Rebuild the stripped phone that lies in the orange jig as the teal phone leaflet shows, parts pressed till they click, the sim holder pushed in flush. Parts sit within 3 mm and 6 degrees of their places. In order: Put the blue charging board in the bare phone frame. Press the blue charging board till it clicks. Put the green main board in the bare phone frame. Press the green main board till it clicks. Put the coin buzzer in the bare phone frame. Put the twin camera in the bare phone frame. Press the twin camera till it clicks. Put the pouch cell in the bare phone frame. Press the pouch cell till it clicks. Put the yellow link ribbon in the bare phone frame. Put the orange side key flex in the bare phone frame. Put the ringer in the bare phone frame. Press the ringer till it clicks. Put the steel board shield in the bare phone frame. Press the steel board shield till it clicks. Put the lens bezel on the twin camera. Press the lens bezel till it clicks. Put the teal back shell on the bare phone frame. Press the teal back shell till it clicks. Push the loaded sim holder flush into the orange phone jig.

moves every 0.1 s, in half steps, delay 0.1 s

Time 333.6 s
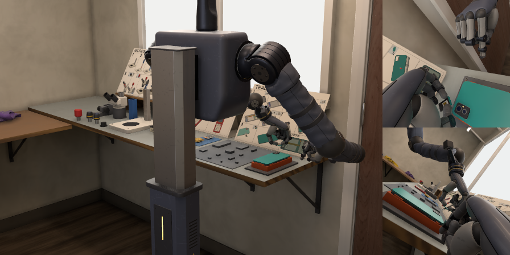C514 R616649708450570551451429550000t521544580i517547624m506543574r490540566l478539560e613606613 L597645733502600499401502485004t517467607i518441608m506456567r490458559l479460553e492602737

L529532422500430500500
L524546436500442500500
L518548451500456500500
L507536473502474501500
L499518492502490501500
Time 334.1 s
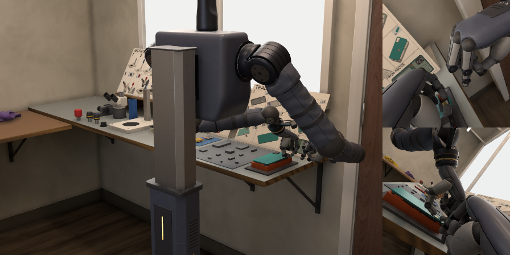C514 R616649708450570551451429550000t521544580i517547624m506543574r490540566l478539560e613606613 L605652714504600499426503433004t517467607i518441608m506456567r490458559l479460553e504614713

L495506504
L495502506
hold
hold
hold
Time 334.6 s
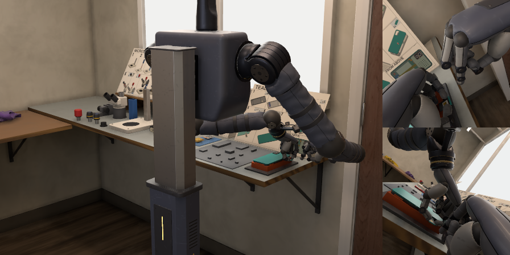C514 R616649708450570551451429550000t521544580i517547624m506543574r490540566l478539560e613606613 L604655714504600500429503430004t517467607i518441608m506456567r490458559l479460553e505614711

L496498502499504502500
L495498504499506502500
L496498505499504502500
L496500505
L495500504
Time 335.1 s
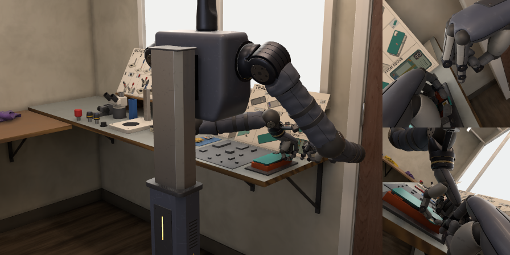C514 R616649708450570551451429550000t521544580i517547624m506543574r490540566l478539560e613606613 L603654715503600499427502432004t517467607i518441608m506456567r490458559l479460553e504614712

L495500504
hold
hold
hold
L501500498500502500500
L501502498
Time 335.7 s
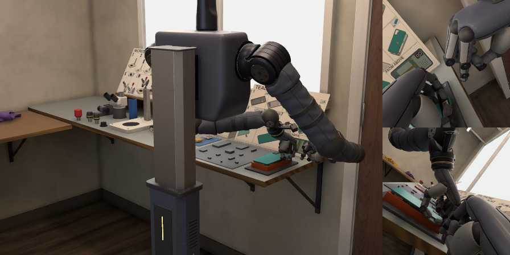C514 R616649708450570551451429550000t521544580i517547624m506543574r490540566l478539560e613606613 L602654716503600499427501432004t517467607i518441608m506456567r490458559l479460553e503614713

hold
hold
L499500502
hold
L498500503
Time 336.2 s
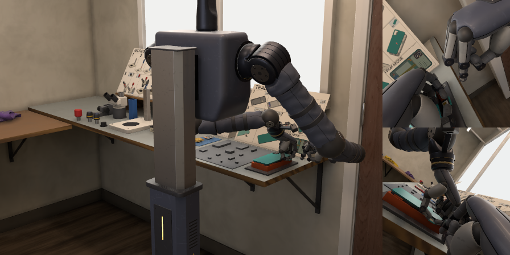C514 R616649708450570551451429550000t521544580i517547624m506543574r490540566l478539560e613606613 L603655715503600499426501433004t517467607i518441608m506456567r490458559l479460553e503614713

L495500504
L494500505
L494500505e496496509
hold
hold
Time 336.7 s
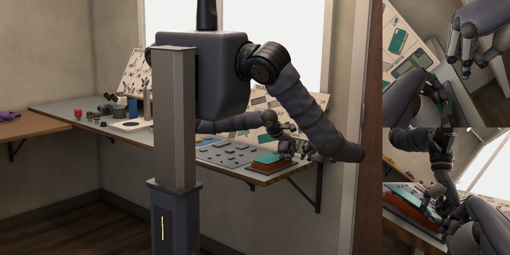C514 R616649708450570551451429550000t521544580i517547624m506543574r490540566l478539560e613606613 L602655716503600499426501433004t518467607i518441608m506456567r490458559l479460553e502614714

hold
R484506505492522504500 L500498500502500501500
R467512511482544507500
R456514510479558509500
R456512513482560511500e458520418
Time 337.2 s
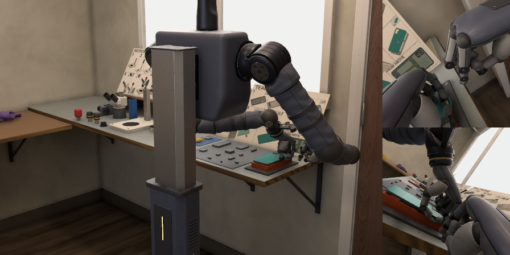C514 R613651709457572554462431562000t521544580i517547624m506543574r490540566l478539560e609609606 L602655717502600500426501433004t518467607i518441608m506456567r490458559l479460553e502614715

R464506516489542509500e473512453 L500500500
R478502516496520505500e486506485
Re493504500
hold
hold
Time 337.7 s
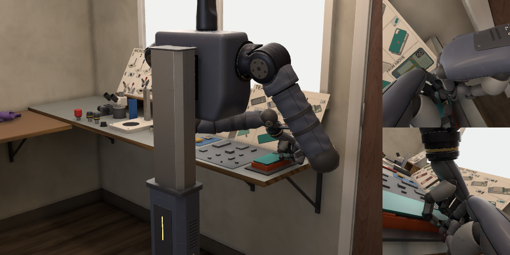C514 R606653713469575558487436576000t521544580i517547624m506543574r490540566l478539560e603612595 L601655717502600500426502433004t517467607i518441608m506456567r490458559l479460553e502614715

hold
hold
R499500502 Lt500498499i500502499
Lt501500500i500501500
Lt500502500i500498500
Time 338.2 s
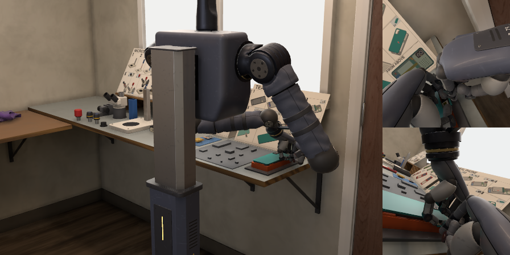C514 R606653713469575558487436576000t521544580i517547624m506543574r490540566l478539560e603612595 L602655717502600500426502433004t518467607i518441608m506456567r490458559l479460553e502614715

Lt500503501i500497500
Lt500505500i500495500
Lt499506501i499492500m500500503r500500502l500501502
Lt499504500m500500505l500502503
Lt499502499m500500506l501502503
